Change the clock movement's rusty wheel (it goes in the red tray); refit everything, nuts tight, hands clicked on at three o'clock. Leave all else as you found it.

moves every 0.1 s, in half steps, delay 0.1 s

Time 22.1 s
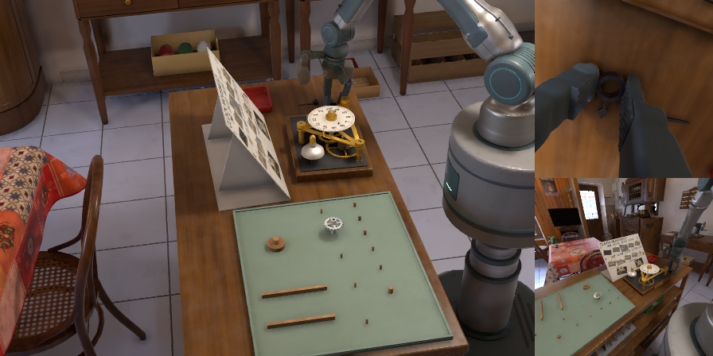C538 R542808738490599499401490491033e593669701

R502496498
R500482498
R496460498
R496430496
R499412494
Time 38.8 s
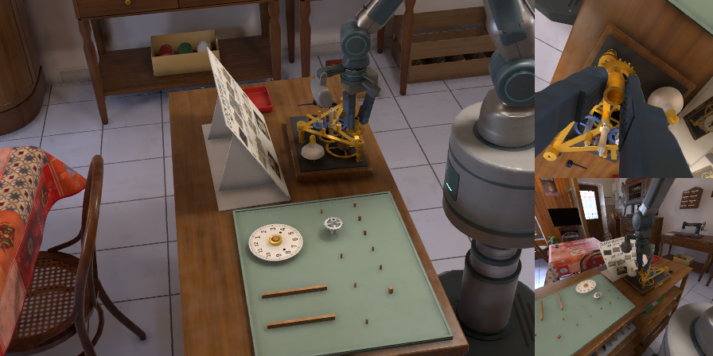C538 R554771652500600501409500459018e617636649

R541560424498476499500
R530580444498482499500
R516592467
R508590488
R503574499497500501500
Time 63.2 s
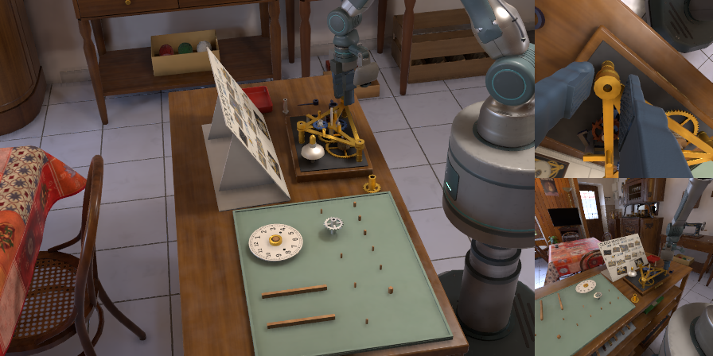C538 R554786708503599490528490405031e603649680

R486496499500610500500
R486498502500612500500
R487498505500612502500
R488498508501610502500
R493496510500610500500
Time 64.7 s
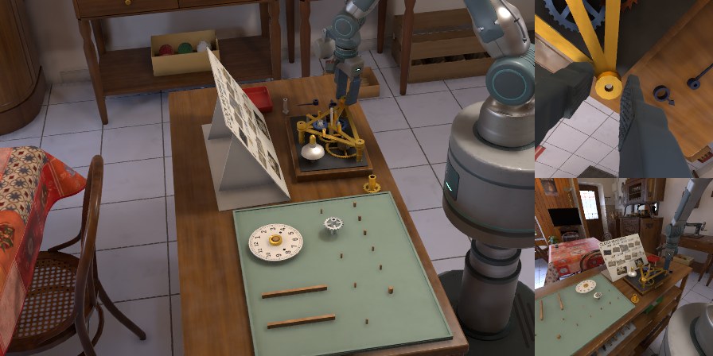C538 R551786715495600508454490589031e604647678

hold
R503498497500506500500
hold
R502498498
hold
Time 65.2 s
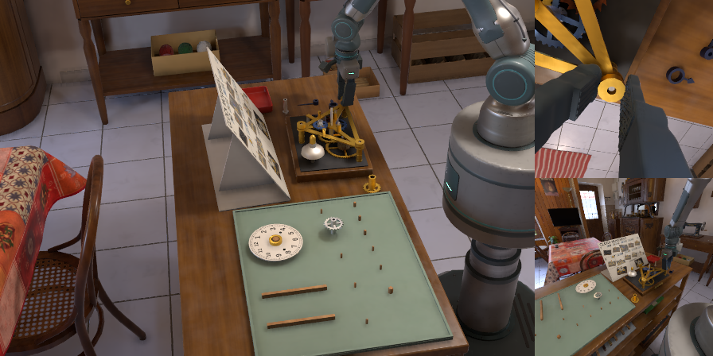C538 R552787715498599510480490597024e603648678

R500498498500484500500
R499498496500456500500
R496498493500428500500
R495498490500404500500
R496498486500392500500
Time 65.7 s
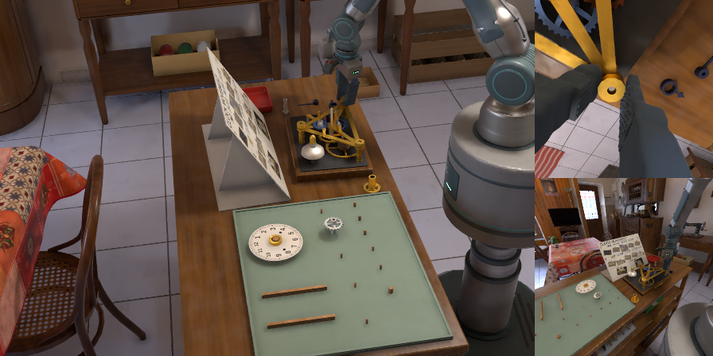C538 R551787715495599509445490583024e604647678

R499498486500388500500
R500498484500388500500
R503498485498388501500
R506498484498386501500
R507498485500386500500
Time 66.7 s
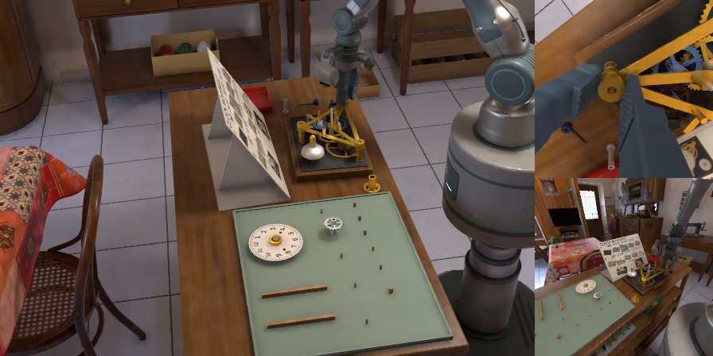C538 R551787709495599491452490413024e604649681

R516498497499386498500
R516498501500386500500
R514498502500388500500
R513498505500388500500
R512498508500388500500
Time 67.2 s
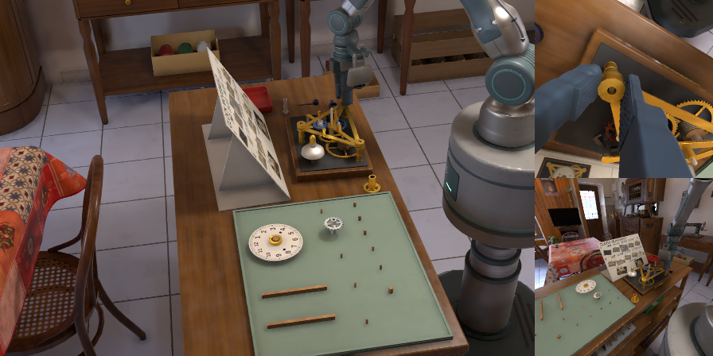C538 R554787709504599491541490409024e602650681

R509498509500388500500
R508498509500388500500
R505498509500390500500
R503498509502390499500
R501498508502396500500
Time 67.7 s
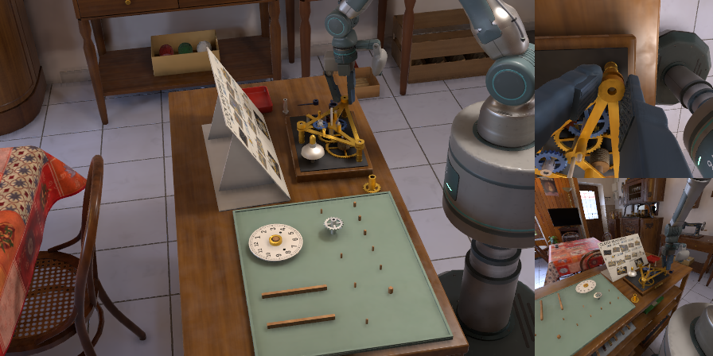C538 R556787711510599498599490488023e601650680

R500498506500412500500
R499498502500440500500
R500498500500472500500
hold
hold
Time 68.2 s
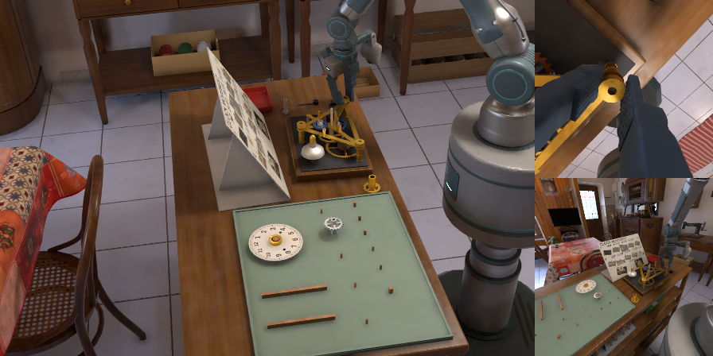C538 R555787713509600505585490552023e602649679

R502498497500500500510
R502498497500500500508
hold
hold
R502496497500506500500
R508494495500532500500
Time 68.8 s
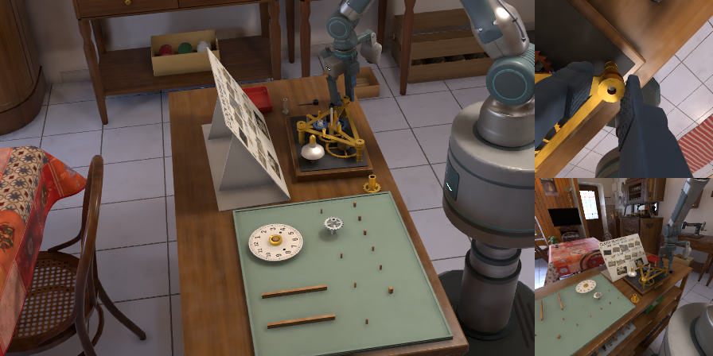C538 R555787713509599505585490552031e602649679

R511490493500560500500
R512492490500586500500
R507494486500604500500
R501498484500610500500
R495498482500612500500
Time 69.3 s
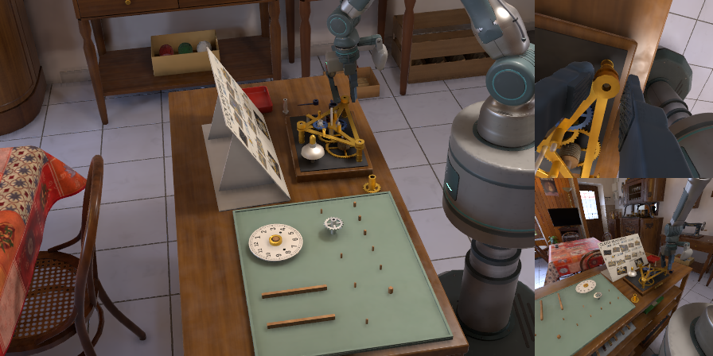C538 R557786711510600498598490485031e603649680

R494498483500612498500
R490496485500612500500
R489496489500610500500
R488496493500610500500
R487498495500612500500
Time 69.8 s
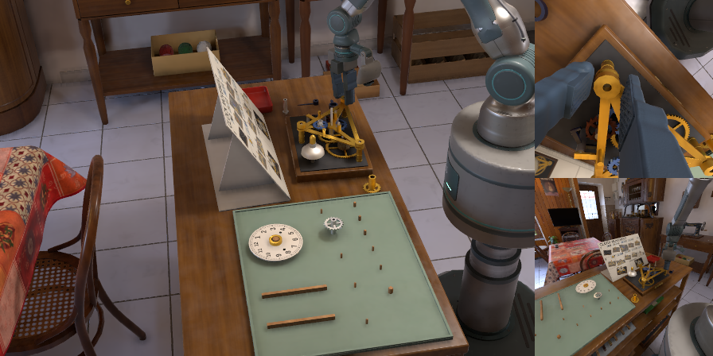C538 R554786708504599491538490408031e603649680

R486498498499612502500
R486498501500612502500
R486496504500610500500
R487496506500610500500
R489498509501612502500
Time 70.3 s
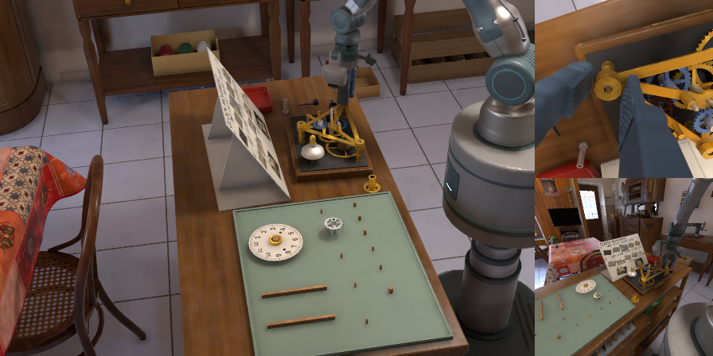C538 R550786708494599491441490420031e604648680

R494498511501612501500
R496498512500610500500
R498498514500610500500
R501498515500612500500
R506496514502612500500
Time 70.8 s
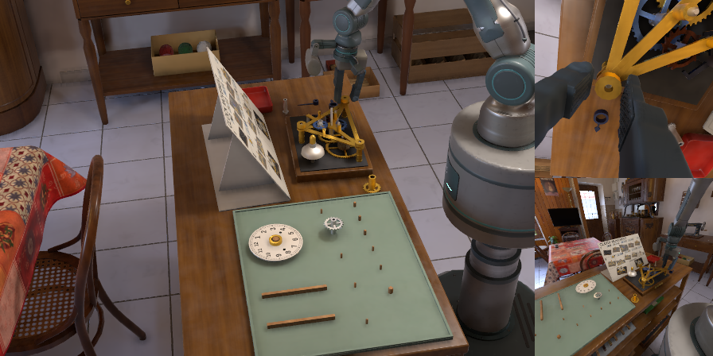C538 R548786712490599500401490509031e605647679

R509496513502612500500
R513496510500612500500
R514498510500610500500
R514502502501596499500
R512504496503576499469
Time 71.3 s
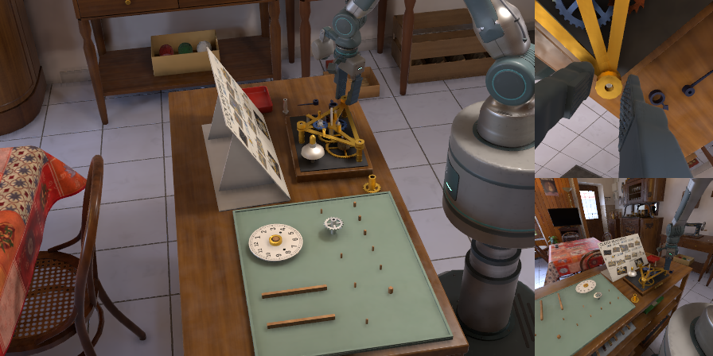C538 R551786716495600509455490589031e604647678

R509502495502544501500
R505500497500516500500
hold
hold
hold
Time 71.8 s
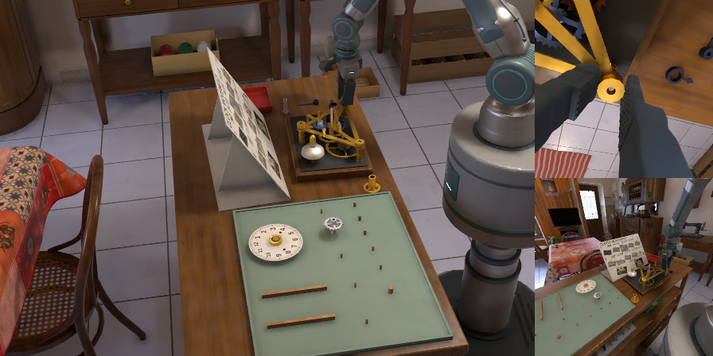C538 R552787715498599510481489598024e603647678

R504498499500496500500
R501498496500470500500
R499498494500440500500
R496498491500414500500
R497498488498396499500
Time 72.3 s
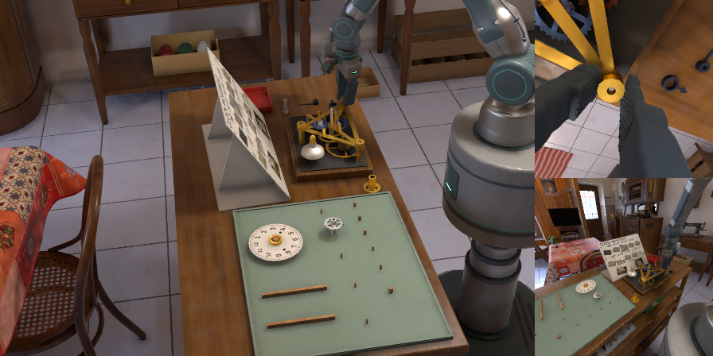C538 R551787715495599510454489588024e604647678

R499498487498388499500
R500498486500386500500
R503498486500386500500
R505498485499386498500
R508498486500386500500
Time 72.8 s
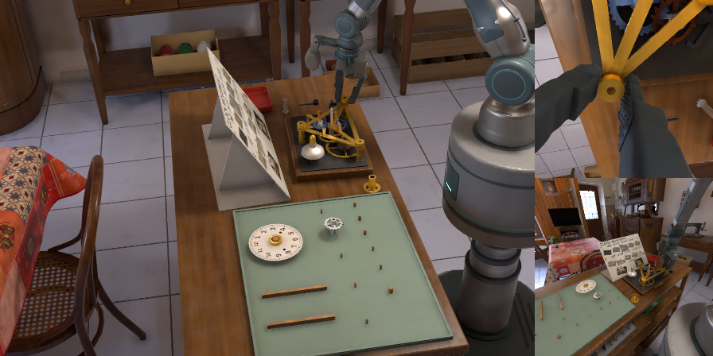C538 R549787712489599502402489517024e605647679

R510498488500386500500
R511498488500386500500
R513498491500388500500
R513498492500388500500
R514498495500386500500
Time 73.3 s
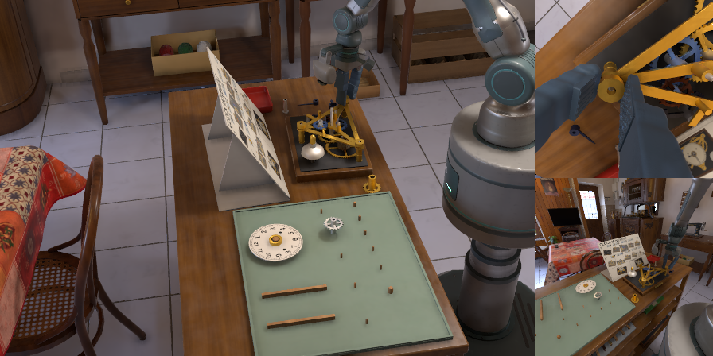C538 R550786709493599492435489425024e605648681

R515498498500386500500
R515498500500386500500
R514498503500386500500
R513498505500386500500
R511498506500388500500
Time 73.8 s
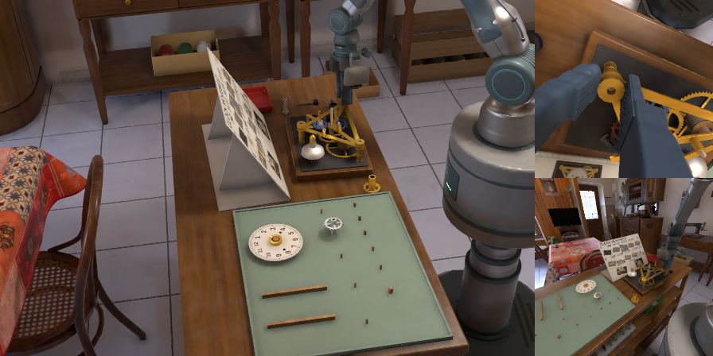C538 R554786709503599490531490405024e603649681

R509498508500388500500
R508498509500386500500
R504498509500388500500
R502498510500390500500
R502498510500392500500
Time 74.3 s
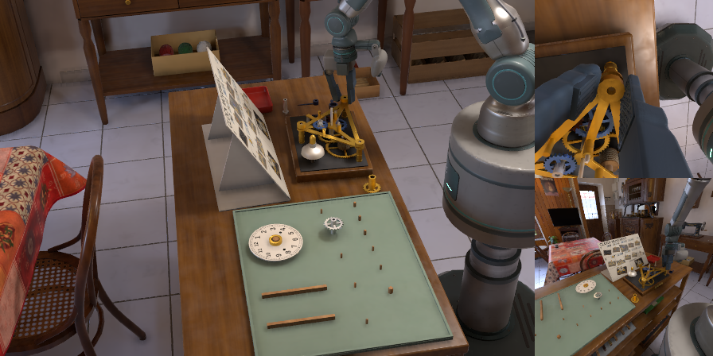C538 R556786711510599497597489478024e601650680

R500498508500404500500
R499498504502424500500
R499494502502456501500
R501492498500484500500
R502492497
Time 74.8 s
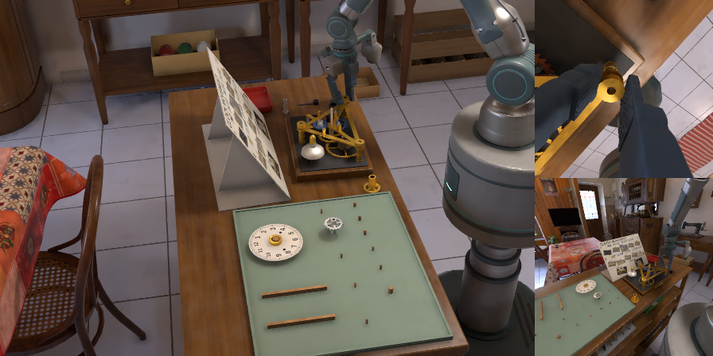C538 R555786714509599506585489552024e602649678

hold
hold
hold
R501476498499502502500
R502462501499510502500
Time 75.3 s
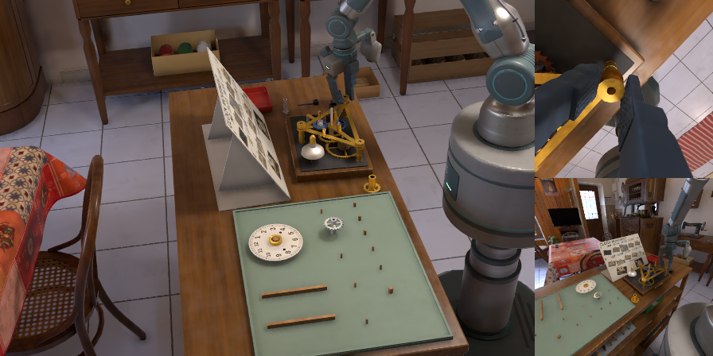C538 R555784714509599505585490552024e603648678

R499472513500534500500
R494496527501558498500
R490510535500574500500
R491512535500580500500
R492512535500582500500
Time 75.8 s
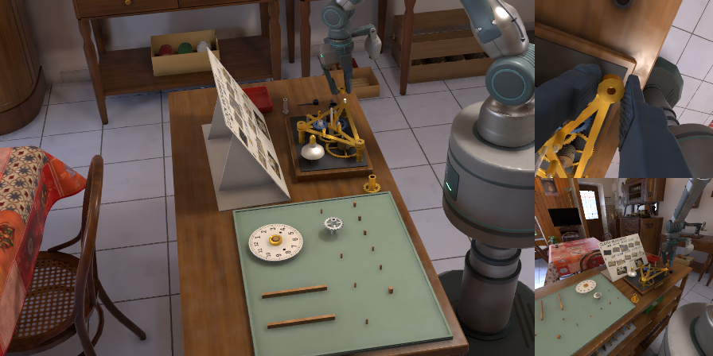C538 R553783720511599500599489502024e602651683

R491512536502580500500
R493512537502580502500
R492512536501582502500
R490512535500582500500
R488512537500582500500
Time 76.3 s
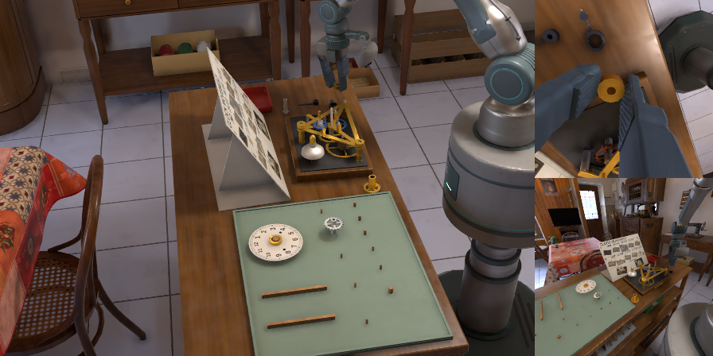C538 R551787730508599493578490439024e600656690

R490512536501582501500
R491512537502582501500
R491510539502582501500
R489512539500582500500
R489512539500582500500
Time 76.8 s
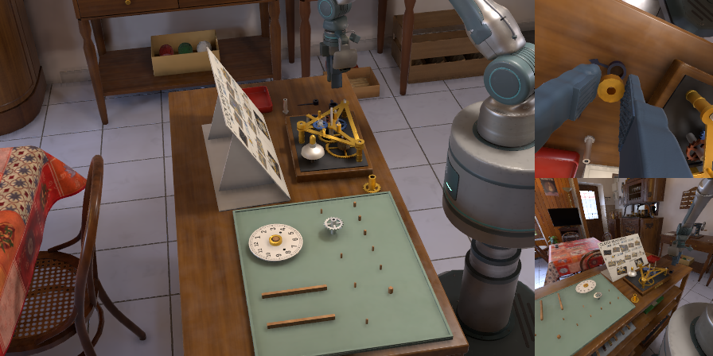C538 R548790740502599490514490402024e599662698

R490512537500582500500
R491510537502582502500
R491512537502582501500
R490512539503582501500
R491514538500580500500
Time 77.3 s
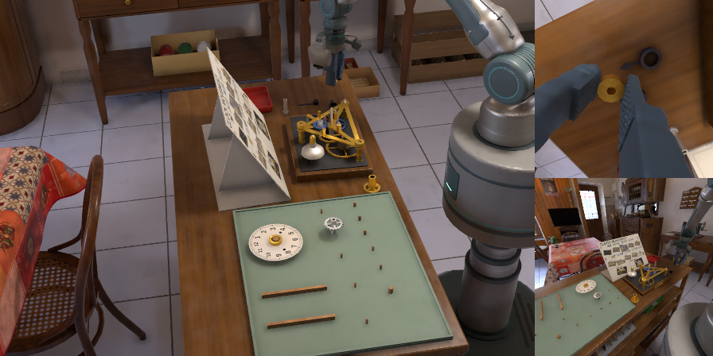C538 R544795752494599492436490424024e598668705

R493526532500568500500
R494538524501552501500
R498542513502530501500
R501538503
R501534498
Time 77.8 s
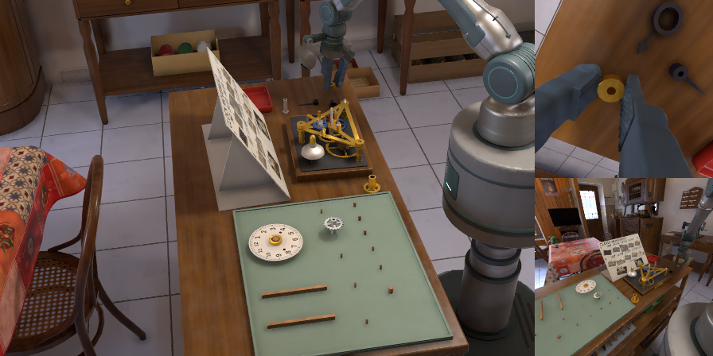C538 R543804758491599495412489454024e596674709

R502528496
hold
R503502499
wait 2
R503500499
R501498498500500500510
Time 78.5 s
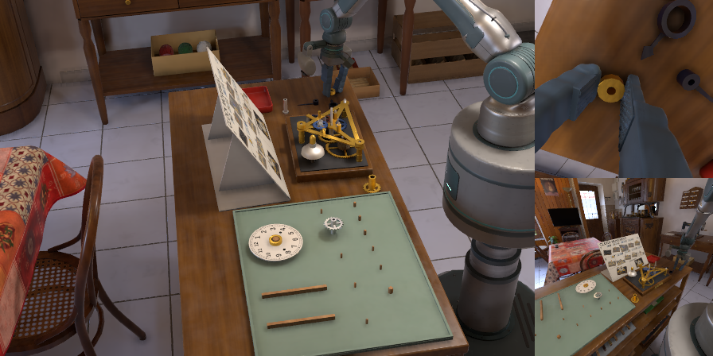C538 R543808757491599495412489454024e595677711

R501498498500500500506
hold
hold
R501494498
R499478497
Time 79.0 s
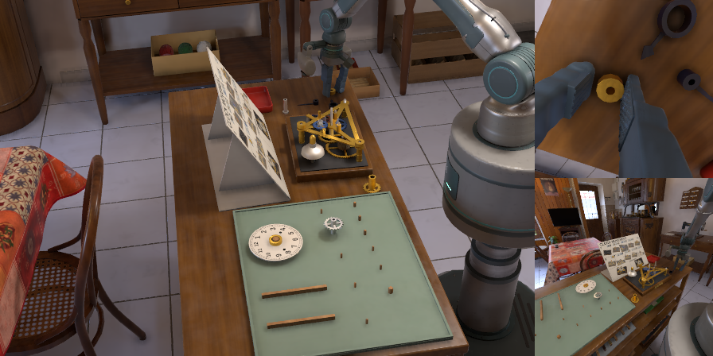C538 R542808757491599495412489454030e595677711

R498456495
R497430492500502500500
R497416485500508500500
R486422457500526500500
R475440423500546500500
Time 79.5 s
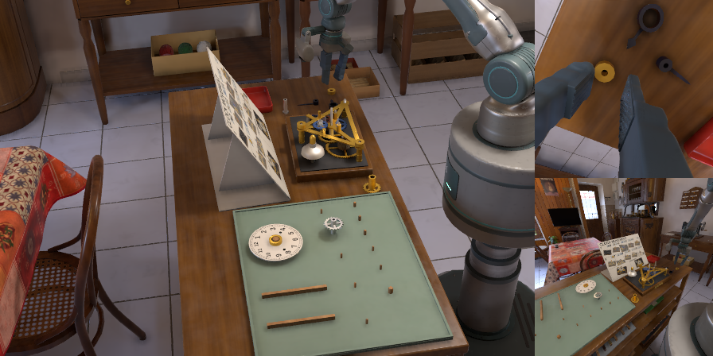C538 R541794755490599496410489459030e598669706

R468454403500556500500
R468460399500560500500
R468464398500562500500
R469466400498562500500
R469464397498562500500
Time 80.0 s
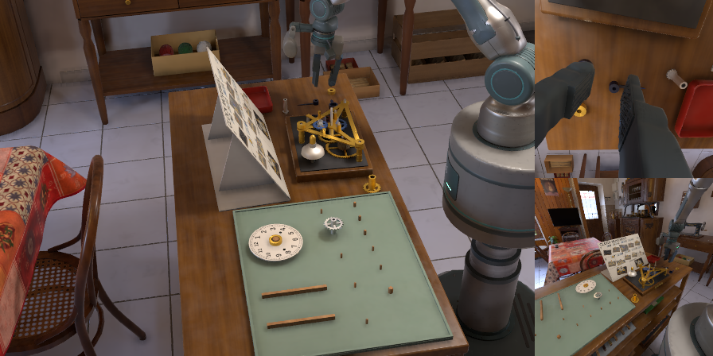C538 R533783730490599502401489510030e598656689

R467464398500562500500
R467464397500562500500
R467466399498562501500
R469464398498562501500
R470466399500562500500
